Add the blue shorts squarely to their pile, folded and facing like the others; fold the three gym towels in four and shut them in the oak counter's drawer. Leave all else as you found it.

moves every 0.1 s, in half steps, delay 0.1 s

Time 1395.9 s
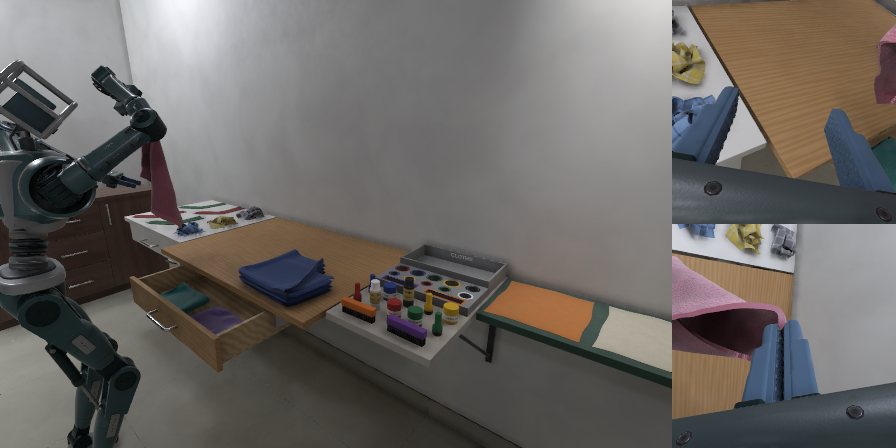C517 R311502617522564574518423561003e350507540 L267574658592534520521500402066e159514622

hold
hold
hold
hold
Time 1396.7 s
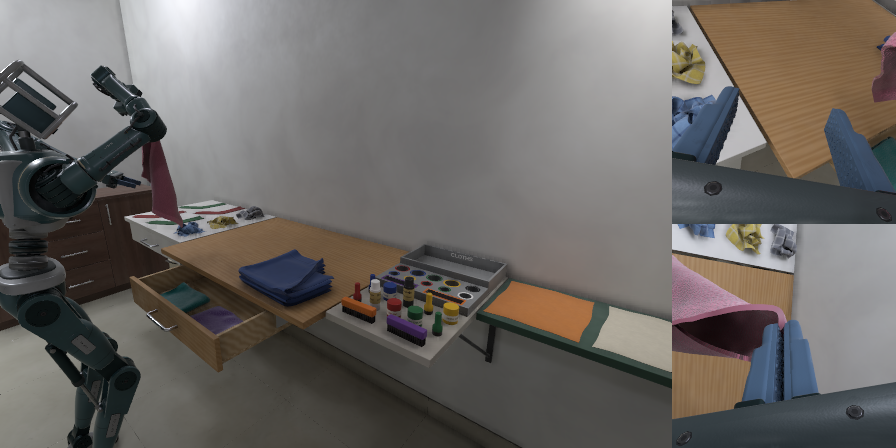C517 R311502617522564574518423561003e350507540 L267574658592534520521500402066e159514622

hold
hold
hold
hold
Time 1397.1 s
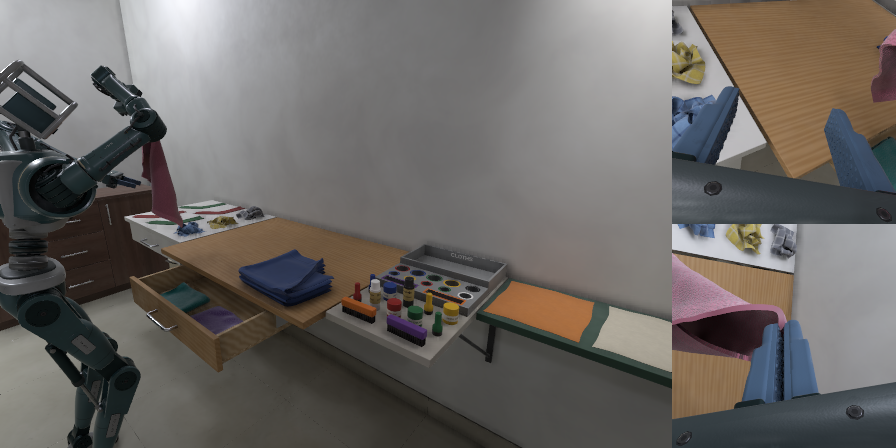C517 R311502617522564574518423561003e350507540 L267574658592534520521500402066e159514622

hold
hold
hold
hold
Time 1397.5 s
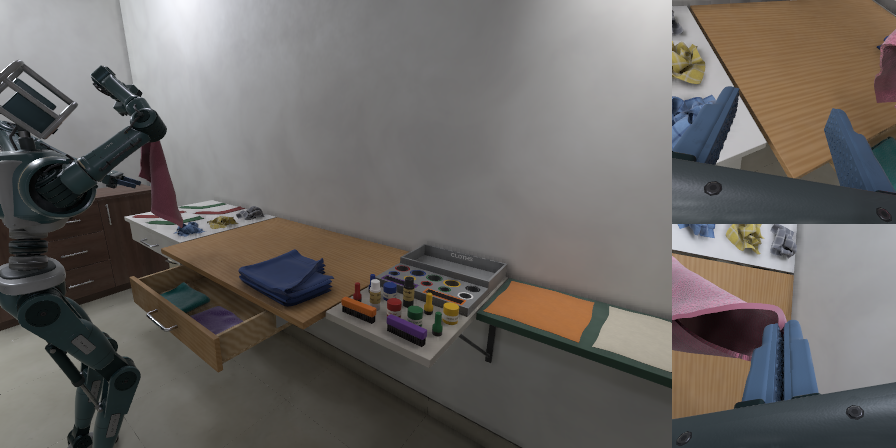C517 R311502617522564574518423561003e350507540 L267574658592534520521500402066e159514622

hold
hold
hold
hold
